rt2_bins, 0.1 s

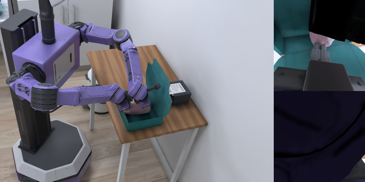R 498 -11 88, 20 56 -80, 60 -72 -35, 6. L 580 56 87, 18 56 -81, -60 72 36, 3. Base. Camera 770 -1023 1151, -17 72 -67, 93 34 13

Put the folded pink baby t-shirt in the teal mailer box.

0 130 125 125 129 129 128 242 130 125 126 131 130 128 243 128 128 128
